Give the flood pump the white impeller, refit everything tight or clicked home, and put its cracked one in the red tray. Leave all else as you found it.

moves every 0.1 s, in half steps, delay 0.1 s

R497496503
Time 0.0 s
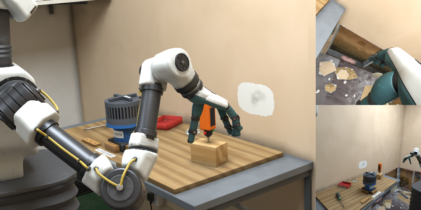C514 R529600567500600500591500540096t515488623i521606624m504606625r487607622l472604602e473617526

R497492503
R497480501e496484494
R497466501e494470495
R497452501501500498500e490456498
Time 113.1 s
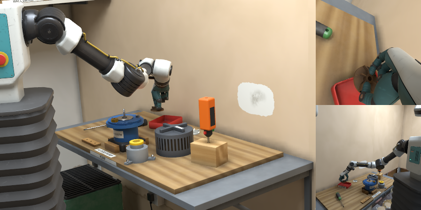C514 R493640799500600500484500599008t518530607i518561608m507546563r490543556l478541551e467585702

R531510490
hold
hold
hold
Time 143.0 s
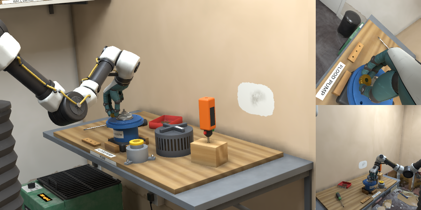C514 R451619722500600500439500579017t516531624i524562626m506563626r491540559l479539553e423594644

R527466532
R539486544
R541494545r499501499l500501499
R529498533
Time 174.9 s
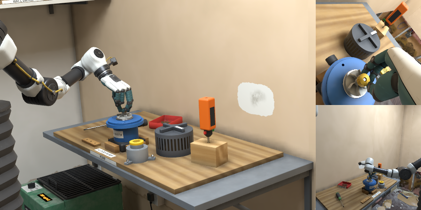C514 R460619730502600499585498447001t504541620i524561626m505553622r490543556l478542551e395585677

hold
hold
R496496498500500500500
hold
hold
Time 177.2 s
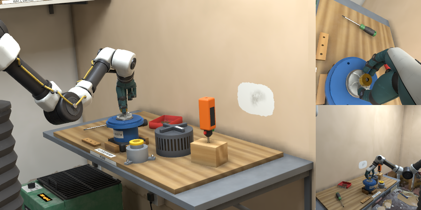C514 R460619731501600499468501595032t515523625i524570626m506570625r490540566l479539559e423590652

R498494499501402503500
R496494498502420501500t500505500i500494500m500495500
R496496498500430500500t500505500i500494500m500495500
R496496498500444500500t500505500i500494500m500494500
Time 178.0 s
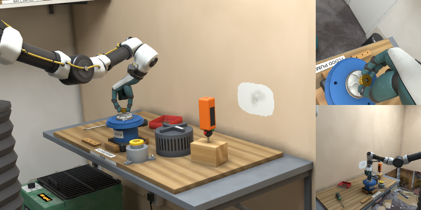C514 R460619731500600500408500538018t516529625i524562626m506563625r490540566l478539559e427569671

Rt501527489r500500497
Rt501527489i498485495m499486494r500500497l501501498
Rl501501498
Rr500500497l500500498
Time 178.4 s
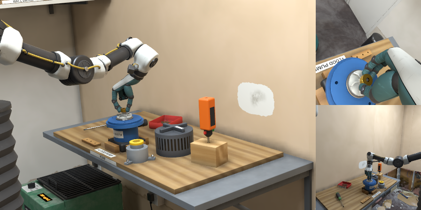C514 R460619731500600500408500539016t517532624i524562625m505563625r490540562l479540556e427569670

R496494498500502500500r500500497l500500498
R496494498500520500500
R496494498501544498500t500527489m500487494r500501497l500501498
R496494498501560498500
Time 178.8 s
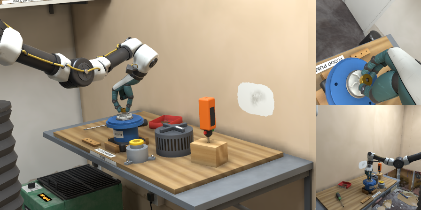C514 R460619731500600500412500547015t516531624i524561625m505563625r490540559l479540553e427571669

R496494498500568500500
R497494501500570500500t505526489m500485493r500501499l500501499
R499494502500570500500
R499494502501570498500t510526490i497490496m499483493r499501499
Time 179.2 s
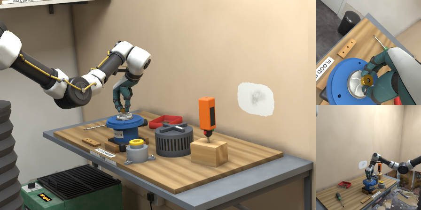C514 R460619731500600500441500581014t508532623i524558625m507565626r490541557l478541552e426585657

R500494500501568498500t513526490r499501499
R502494501501558498500
R504494502501542498500t517526490m499482492r500501499
R500496500500482500500
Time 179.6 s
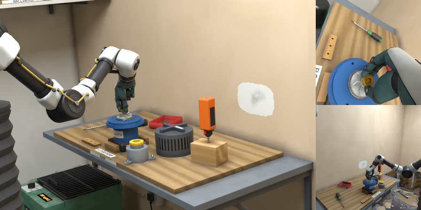C514 R459619731499600500477500597012t504533622i524556624m506565626r490542556l478542551e421594649

R500496500t521526490
hold
Rt520527489
hold
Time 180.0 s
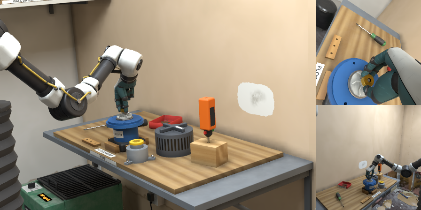C514 R459619731499600500466500594013t507533623i524557624m505565626r490543556l478542551e422592650

R496496500500500500500t520527489i498491496
hold
Rt521528488
hold
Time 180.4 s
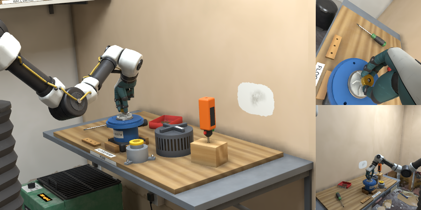C514 R459619731499600500465500594014t509532623i524557624m505565626r490543556l478542551e422592650

R496496498500500500500
hold
Rt510525489i497490496m500480491
Rt491512495i498491497m500486494
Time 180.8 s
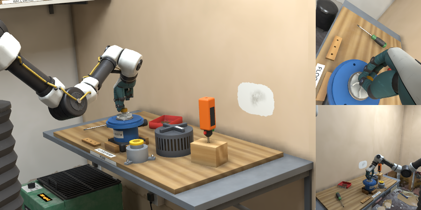C514 R458619732499600500464499593000t529549618i523556623m505560625r490543556l478542551e422592651

R501496492t490509497
Rm500489495
Rt492509495i498489496m500488494
Rm500486494
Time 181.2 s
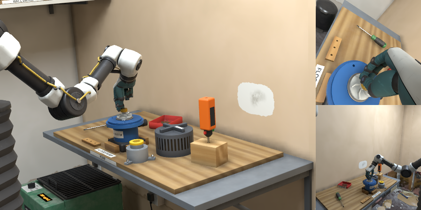C514 R458619732498600501465499594000t527550618i523556624m506559625r490543556l478542551e422592650

Rt492505497i498492497m499489495r500500501
Rt492491502i500502500m500498498r500499504l501498502
Rt490475505i501514502m500509500r500498508l500499504
Rt489470505i502518502m501513500r500499505l500498505
Rt487466506m501514500
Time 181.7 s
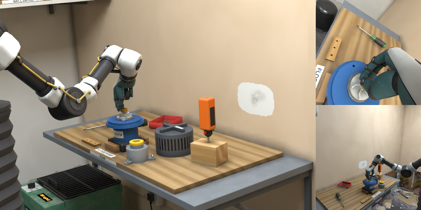C514 R458618732498600501465499594010t525542618i523568626m506566625r490541562l478540555e422592650

Rt485467505i501506500m500507500r500500502l500500502
Rt494489502l501500502
Rt500502501m500499501r500500502
Rt503508501r500500502l501500502
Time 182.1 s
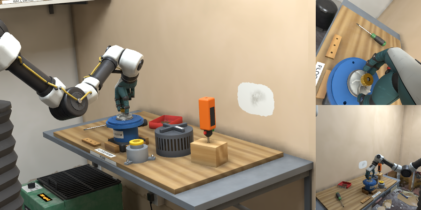C514 R460619730499600500465499594046t512513624i524574626m506573625r490541564l478539557e423592650

R494496499499504497500m500499500l500500502
Ri500499500
R498498499t501502500i500499499r500499501
R500490500
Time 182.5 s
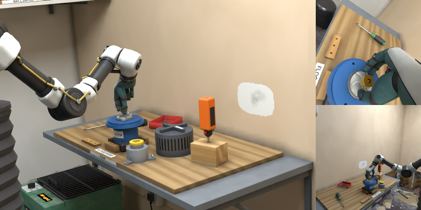C514 R459619731500600500467500594037t515520625i524573626m506572625r490541566l478539559e422592650

R498478499t500501500
R499466493t500499500i500501500m500501500
R502462481500502500500t500499500
R507468470500506500500t500497500i500504500m500504500
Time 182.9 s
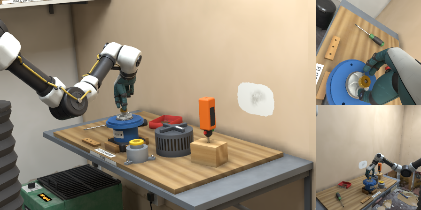C514 R459615730500600500467500594037t515521625i524573625m506573625r490540566l478539560e423592650

R509478465500508500500t500497500i500503500
R511484461500510500500t500495500i500505500m500506500
R512486459500512500500m500504500
R511490457500512500500t500494500i500506500m500505500
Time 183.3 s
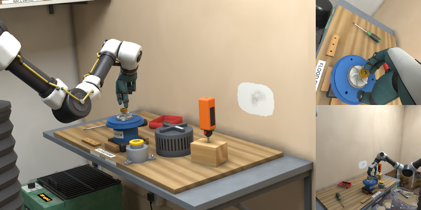C514 R462611722500600500474500597047t515516625i524578625m506579625r490540566l478539560e427592641

R512492455500510500500i500504500
R513496453500510500500t500494500i500506500m500505500
R512502455500512500500
R513508457500512500500t500494500i500505500m500506500
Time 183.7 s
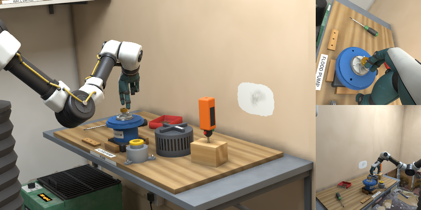C514 R465610714500600500480500598057t515511625i524583625m506583625r490540566l478539560e431592632

R512514459500512500500
R511518461500512500500t500494500i500505500m500506500
R510524463500512500500
R509526465500510500500t500495500i500506500m500505500
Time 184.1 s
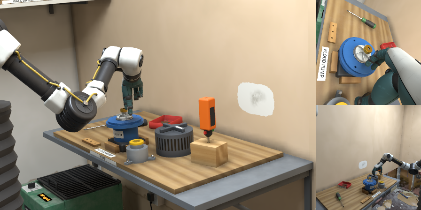C514 R468615705500600500490500599071t515504625i524589625m506590625r490540566l478539560e434591616

R509530467500510500500
R509532467500512500500t500495500i500506500m500505500
R509532465500512500500t500496500m500504500
R509532465498512499500t500494500i500505500m500506500
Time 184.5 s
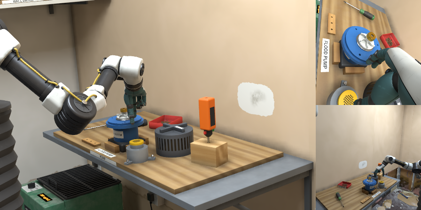C514 R470621698499600500497500600082t515498625i524596625m506595625r490540566l478539560e435589606

R509532465499510497500
R508528468501510498500t500496500i500504500m500504500
R507522475500508500500
R502514486500506500500
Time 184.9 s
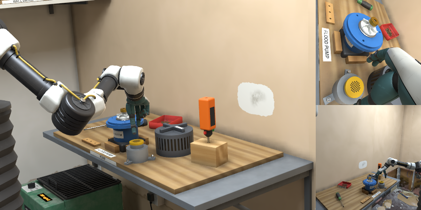C514 R472627692500600500504500600093t515493624i524601625m506600625r490540566l478539560e436587598

R501506494
hold
hold
hold
hold
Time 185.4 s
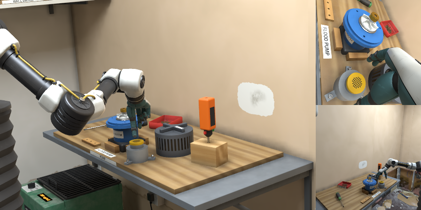C514 R473629691500600500505500600093t515493625i524601625m506600625r490540566l478539560e435586597

hold
R499500502
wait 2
R499498502
hold
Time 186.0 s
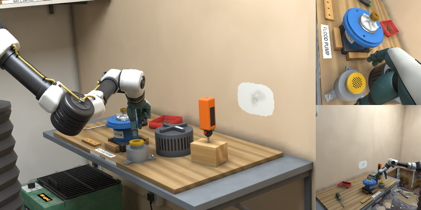C514 R473629691500600500505500600093t515493625i524601625m506600625r490540566l478539560e435587597

hold
R495514502t500498500i500501500m500502500
R494534504t501500500i500499500m500499500
R495552502m500499500
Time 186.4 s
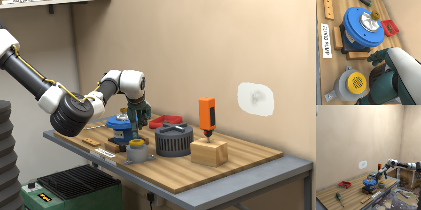C514 R472633692500600500505500600095t515492624i524602625m506601625r490540566l478539560e433589598

R497554501t500503500i500497500m500497500
R497550501t500505501m500497500r500500499
R497538501t500503500i500498500r500501500
R497526501t500505501i499497501m500497500r500500499
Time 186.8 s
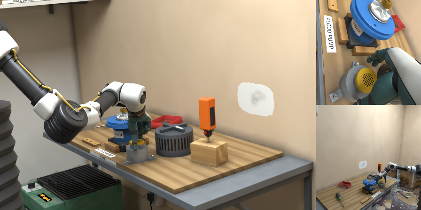C514 R472642692500600500505500600087t515496625i524599625m506598625r490540566l478539560e429594601

R497518501t500500499i500499500m500499500r500500501
R497508501t500505500i500497500m500496500r500500499l500500499
Rt500497499i500502499m500501500r500500501l501500500
Rt500498500i500501500
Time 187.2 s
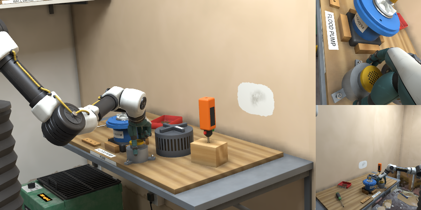C514 R472646692500600500505500600081t515500625i524596626m506595625r490540566l478539559e427596602

Rt500503500i500496500m500495500
Rt500504500i500495500m500495500
Rm500495500
Rt500503500i500496500m500495500
Rt500504500i500495500m500495500
Rt500499500i500495500m501500500
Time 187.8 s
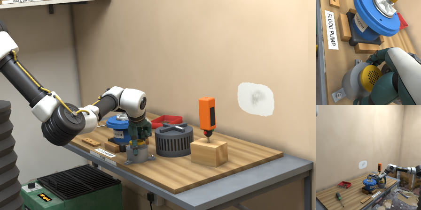C514 R472646692500600500505500600074t515501625i524591625m506590625r490540567l479539560e427596602

Rt500503500i500499500m500499500r500500499
Rt500512500i500496500m500495499r500500497l500500498
Rt501522500i499492500m499490499
Rt501523500i499490501m500489499r500500497l500500497
Rt501523499i499488500m500487499r500500497
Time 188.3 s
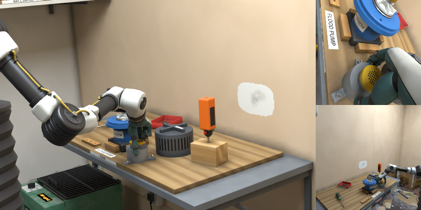C514 R472646692500600500505500600071t515504625i524590625m506589625r490540564l479539557e427596602

Rr500500497l501500498
Rr500500497l501501498
Rr500500497l501501498
Rt500523499l500500498
R497498501500498500500r500501497l500500498
hold
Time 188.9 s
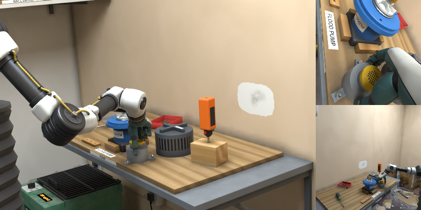C514 R472646692500600500505500600070t515503625i524589625m506589625r490540559l479540554e427596602

hold
R497488501r499501499l500501499
R499474502
R497448507500492500500
